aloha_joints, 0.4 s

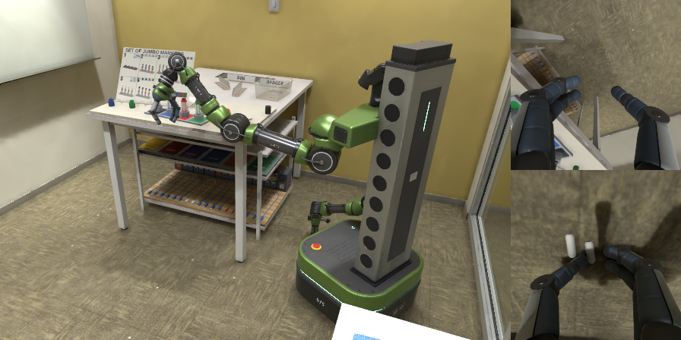R joints -16 -1 68 -44 -56 -95, 451 -180 18, 0 -1 -100, -69 73 0, 24, tips 0 -21 145, 12 20 147, -12 20 147. L joints 34 94 47 -34 -111 -146, 593 639 866, 0 0 -100, 2 100 0, 44, tips 0 31 145, 12 -30 146, -12 -30 146. Torso joints 40. Base. Camera -882 1322 1437, 70 -55 -45, -61 -79 2
[0.598, 1.649, 0.813, -0.597, -1.940, -2.556, 0.35, 0.000, 0.031, 0.145, 0.012, -0.030, 0.146, -0.012, -0.030, 0.146, -0.282, -0.012, 1.193, -0.771, -0.975, -1.663, 0.19, 0.000, -0.021, 0.145, 0.012, 0.020, 0.147, -0.012, 0.020, 0.147, 0.040, 0.000, 0.000, 0.000]

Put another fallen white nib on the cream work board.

[0.598, 1.649, 0.812, -0.597, -1.940, -2.555, 0.34, 0.000, 0.031, 0.145, 0.012, -0.029, 0.146, -0.012, -0.030, 0.146, -0.302, -0.028, 1.211, -0.771, -0.988, -1.649, 0.19, 0.000, -0.021, 0.145, 0.012, 0.019, 0.146, -0.012, 0.020, 0.147, 0.040, 0.000, 0.000, 0.000]
